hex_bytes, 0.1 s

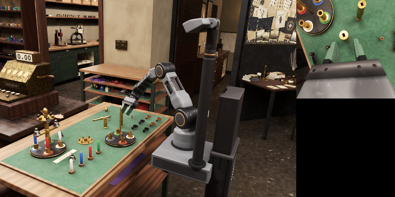R -132 618 1608, -45 71 -55, -77 0 64, 41. Base. Camera 731, 1 30 95, 100 -4 0

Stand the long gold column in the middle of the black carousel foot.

8007FB8607E98018178FF800800800
